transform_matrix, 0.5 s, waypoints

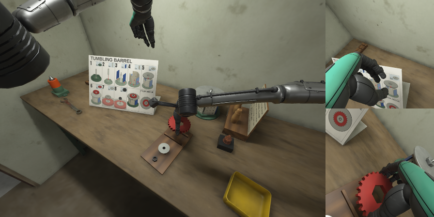R 495 -70 94, 0 0 -100, 99 -15 0, 95, tips 15 -10 124, 21 99 125, 4 100 125, -12 96 122, -28 94 107. L 694 49 367, 14 -21 -97, -89 -46 -3, 18, tips 15 -30 125, 24 -63 125, 6 -63 126, -10 -41 66, -21 -39 59. Base. Head 0 36. Camera 125 0 496, 76 0 -66, 0 -100 0
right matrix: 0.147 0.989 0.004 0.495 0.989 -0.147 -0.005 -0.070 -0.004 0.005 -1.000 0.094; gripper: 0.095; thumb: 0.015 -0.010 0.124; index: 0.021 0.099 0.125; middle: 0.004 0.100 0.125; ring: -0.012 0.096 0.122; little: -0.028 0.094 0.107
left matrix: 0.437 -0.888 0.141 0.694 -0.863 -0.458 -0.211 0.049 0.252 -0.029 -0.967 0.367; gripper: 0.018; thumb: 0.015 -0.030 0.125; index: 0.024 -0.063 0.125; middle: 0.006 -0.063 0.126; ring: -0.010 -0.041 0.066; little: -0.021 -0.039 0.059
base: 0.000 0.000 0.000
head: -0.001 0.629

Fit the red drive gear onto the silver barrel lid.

right matrix: -0.208 0.978 0.002 0.592 0.978 0.208 -0.009 -0.167 -0.010 0.000 -1.000 0.214; gripper: 0.080; thumb: 0.015 0.006 0.126; index: 0.020 0.091 0.126; middle: 0.004 0.095 0.125; ring: -0.012 0.095 0.122; little: -0.028 0.095 0.108
left index: 0.024 -0.062 0.125
